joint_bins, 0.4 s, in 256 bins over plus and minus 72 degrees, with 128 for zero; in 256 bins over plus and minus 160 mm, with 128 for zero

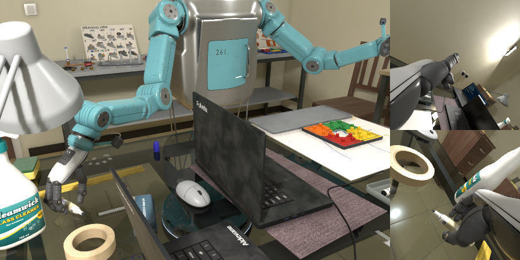R joints 36 20 57 70 -19 -65 11, 403 -700 17, 0 0 -100, 33 -95 0, 32, tips 15 24 124, 24 70 125, 7 71 126. L joints 45 32 1 75 110 -75 25, 574 246 334, -19 -98 -1, -98 19 2, 0, tips 64 -95 80, 22 -68 99, 5 -70 104. Torso joints 278. Base. Camera 1119 -806 469, -78 51 -37, 55 83 -1

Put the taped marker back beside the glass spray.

128 127 127 137 128 120 126 84 128 128 128 128 128 128 128 128 128 128 128 128 128 128 128 128 0 128 128 128 128 128 128 128 128 128 128 128 128 128
